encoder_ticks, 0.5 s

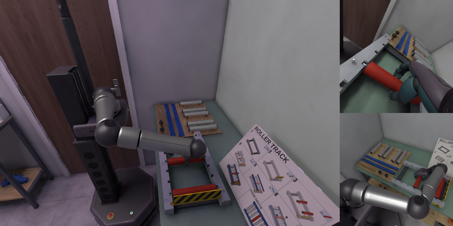R joints 76 89 72 70 -42 82 -105, 466 -254 60, -1 6 -100, 0 100 6, 42, tips 14 18 125, 23 75 126, 5 75 126, -10 43 57, -22 41 52. Torso joints 734. Base. Camera 325 -833 745, 9 83 -55, 99 -13 -3
2907,3056,2873,2846,1566,2986,854,42,14,18,125,23,75,126,5,75,126,-10,43,57,-22,41,52,734,0,0,2048

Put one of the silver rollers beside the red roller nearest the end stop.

2908,3053,2874,2849,1568,2988,856,39,15,19,125,24,75,126,6,74,126,-10,41,63,-22,40,58,734,0,0,2048
